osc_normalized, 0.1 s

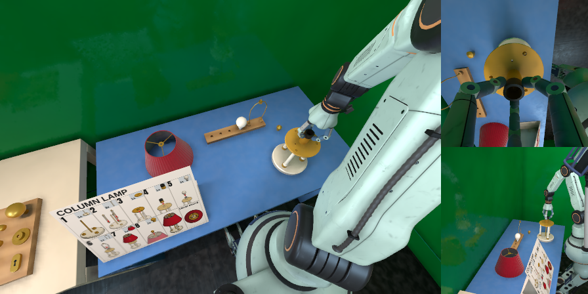R 280 -252 233, -1 0 -100, -82 57 1, 31, tips 0 -25 146, 20 11 146, -20 12 146. Base. Head -18 61. Camera 35 189 793, 46 -15 -87, -31 -95 0

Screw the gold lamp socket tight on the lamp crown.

[-0.001, -0.001, 0.004, 0.000, 0.000, 0.163, 0.48, 0.000, 0.000, 0.000, 0.000, 0.000, 0.000, 0.000, 0.000, 0.000, 0.000, 0.000, 0.000, 0.000, 0.000]
